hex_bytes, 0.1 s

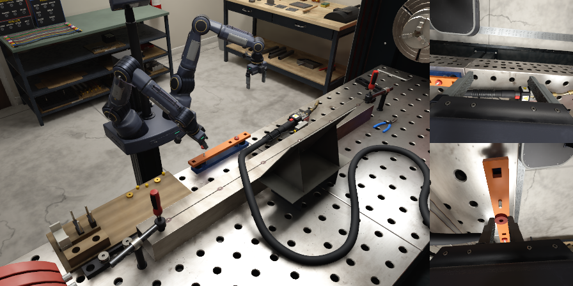R -79 1006 1360, 33 90 28, -64 0 77, 25. L 211 890 1780, 0 100 0, 77 0 64, 110. Base. Camera 1988, -1 59 81, 100 2 0

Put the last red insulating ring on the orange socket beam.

8097FF814800800800FEE800800800800800800000800800800
